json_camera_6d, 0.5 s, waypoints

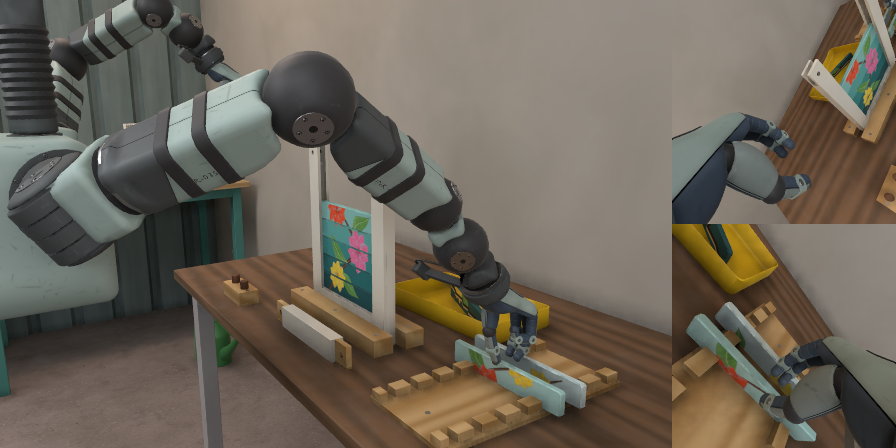R 242 185 830, 3 98 20, 87 -12 47, 20, tips 13 23 105, 20 55 105, 5 55 106, -8 34 55. L -204 -220 1218, 1 98 21, -99 5 -16, 30, tips 13 -18 104, 20 -61 105, 5 -61 105, -8 -34 55. Base. Camera 422, -3 -98 -21
{"right": {"position": [0.242, 0.185, 0.830], "rotation": [-0.486, -0.160, 0.859, 0.873, -0.124, 0.471], "gripper": 0.020, "thumb": [0.013, 0.023, 0.105], "index": [0.020, 0.055, 0.105], "middle": [0.005, 0.055, 0.106], "ring": [-0.008, 0.034, 0.055]}, "left": {"position": [-0.204, -0.220, 1.218], "rotation": [0.167, 0.204, -0.965, -0.986, 0.047, -0.160], "gripper": 0.030, "thumb": [0.013, -0.018, 0.104], "index": [0.020, -0.061, 0.105], "middle": [0.005, -0.061, 0.105], "ring": [-0.008, -0.034, 0.055]}, "base": [0.000, 0.000, 0.000]}

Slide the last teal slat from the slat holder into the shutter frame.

{"right": {"position": [0.241, 0.202, 0.835], "rotation": [-0.485, -0.160, 0.860, 0.874, -0.127, 0.470], "gripper": 0.020, "thumb": [0.013, 0.023, 0.104], "index": [0.020, 0.056, 0.106], "middle": [0.005, 0.056, 0.106], "ring": [-0.008, 0.034, 0.055]}, "left": {"position": [-0.204, -0.220, 1.218], "rotation": [0.167, 0.203, -0.965, -0.986, 0.047, -0.160], "gripper": 0.030, "thumb": [0.013, -0.017, 0.104], "index": [0.020, -0.061, 0.105], "middle": [0.005, -0.061, 0.105], "ring": [-0.008, -0.034, 0.056]}, "base": [0.000, 0.000, 0.000]}
